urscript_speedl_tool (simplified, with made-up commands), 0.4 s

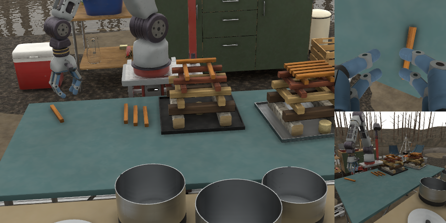R -416 722 1676, 1 100 0, -84 0 -54, 28, tips 18 -22 146, 18 22 146, -18 22 146, -18 -22 147. Base. Camera 820, -2 44 90, 100 4 0

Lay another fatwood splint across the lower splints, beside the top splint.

speedl(in_tool([-0.057, 0.099, 0.080, -0.01, -0.01, 0.22]), a=5)
rq_move(198)
set_thumb([0.000, 0.000, 0.000])
set_index([0.000, 0.000, 0.000])
set_middle([0.000, 0.000, 0.000])
set_ring([0.000, 0.000, 0.000])
set_base([0.000, 0.000, 0.000])
